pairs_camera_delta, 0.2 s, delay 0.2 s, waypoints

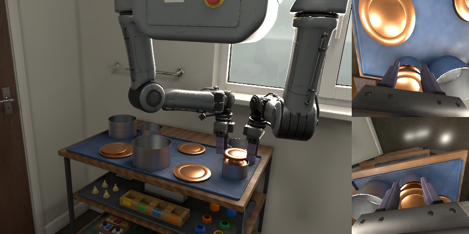R 301 150 1138, -9 95 31, -47 24 -85, 50. L 191 131 1192, 0 96 26, 45 -24 86, 50. Base. Camera 576, 3 -96 -29

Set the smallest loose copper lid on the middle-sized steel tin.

R: position x=-7 y=+9 z=+1 rotation rx=+5.5 ry=-0.2 rz=-1.0 grip=-1 | L: position x=+4 y=+7 z=-4 rotation rx=+5.2 ry=+1.1 rz=-2.3 grip=-1 | base forward=+0 left=+0 turn_left=+0.0
